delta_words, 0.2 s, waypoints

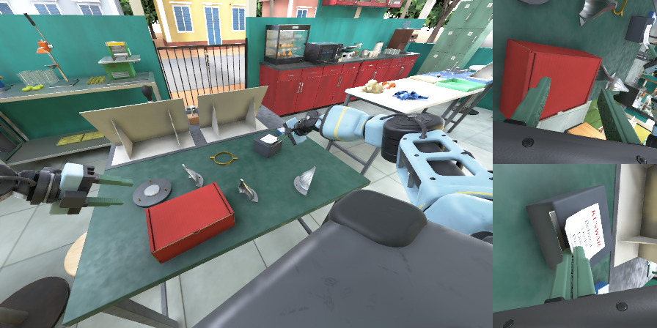R 169 442 707, -51 70 50, -49 -72 50, 0. L -340 354 291, 59 66 46, 55 -75 37, 56. Base. Head -33 41. Camera 1390, 0 65 76, 100 0 0

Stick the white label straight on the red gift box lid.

R up 35 cw 1 close 1 L right 0 tipaway 0 B500500500 E501500
